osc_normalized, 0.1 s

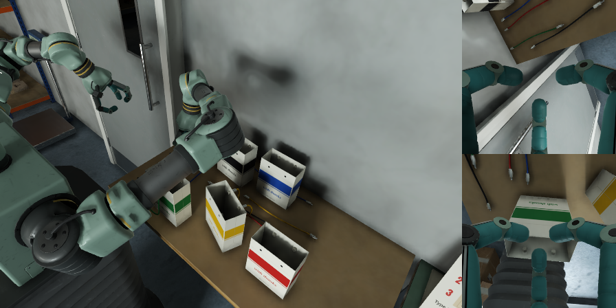R 511 -43 1121, -11 6 -99, -49 -87 0, 26, tips 0 -21 133, 18 11 133, -18 11 133. L 440 204 1218, 45 -25 -86, -89 -6 -45, 40, tips 0 28 133, 24 -14 133, -24 -14 132. Base. Camera -8 -612 1801, 59 44 -68, 63 -77 6

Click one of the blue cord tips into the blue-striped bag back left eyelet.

[0.000, 0.000, 0.000, 0.000, 0.000, 0.000, 0.64, 0.000, 0.000, 0.000, 0.000, 0.000, 0.000, 0.000, 0.000, 0.000, 0.000, 0.000, 0.000, 0.000, 0.000, 0.000, 0.43, 0.000, 0.000, 0.000, 0.000, 0.000, 0.000, 0.000, 0.000, 0.000, -0.007, -0.168, 0.096]
